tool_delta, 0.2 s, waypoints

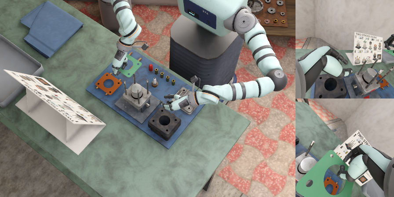R -142 1457 940, 1 100 1, -61 1 -79, 5, tips 14 25 91, 15 50 92, 5 37 59. L 42 1494 820, -68 50 53, 62 0 79, 8, tips 13 -24 104, 13 -54 105, 5 -36 62. Base. Camera 1719, -2 87 48, 100 2 0

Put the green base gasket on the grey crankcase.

R515516502499500500495t501503498i501496498m500500500 L500501500500500500502t500501500i500499500m500500499 B500500500
